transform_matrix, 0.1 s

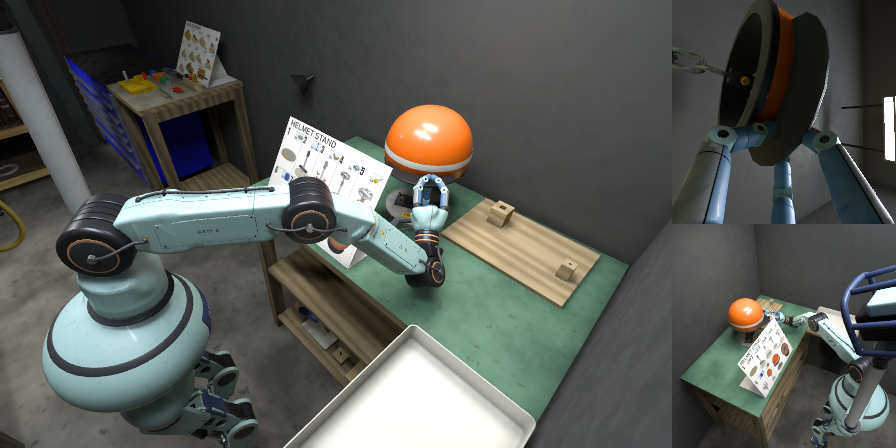R 721 -92 215, 56 66 50, -28 -41 87, 2, tips 0 -17 144, 5 0 145, -5 0 145. Base. Camera 117 -626 738, 38 65 -66, 86 -51 -1
matrix: -0.777 -0.278 0.564 0.721 0.627 -0.414 0.660 -0.092 0.050 0.867 0.496 0.215; gripper: 0.002; thumb: 0.000 -0.017 0.144; index: 0.005 0.000 0.145; middle: -0.005 0.000 0.145
base: 0.000 0.000 0.000

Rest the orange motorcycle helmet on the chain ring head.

matrix: -0.778 -0.298 0.553 0.720 0.626 -0.437 0.645 -0.092 0.050 0.849 0.527 0.209; gripper: 0.029; thumb: 0.000 0.010 0.129; index: -0.022 -0.016 0.120; middle: 0.021 -0.020 0.117
